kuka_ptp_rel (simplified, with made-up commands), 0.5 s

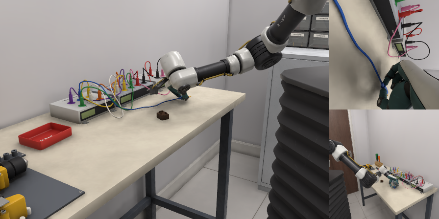R joints -11 47 94 2 -106 65, 214 -603 11, -61 -12 -78, 20 -98 0, 1, tips 18 34 106, 19 57 107, 6 44 66, -10 42 59, -22 41 54. Torso joints 363. Base. Camera 637 526 390, -28 -90 -33, -96 29 -1

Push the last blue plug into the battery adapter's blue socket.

PTP_REL {A1 6.80, A2 -0.23, A3 6.00, A4 3.14, A5 -4.03, A6 -3.27}
GRIP(0.0)
SET_thumb({thumb_x 0.2, thumb_y 1.1, thumb_z 0.0})
SET_index({index_x 0.1, index_y -1.1, index_z 0.0})
SET_middle({middle_x 0.0, middle_y 0.6, middle_z -1.6})
SET_ring({ring_x 0.0, ring_y 0.3, ring_z -1.3})
SET_little({little_x -0.2, little_y 0.3, little_z -1.0})
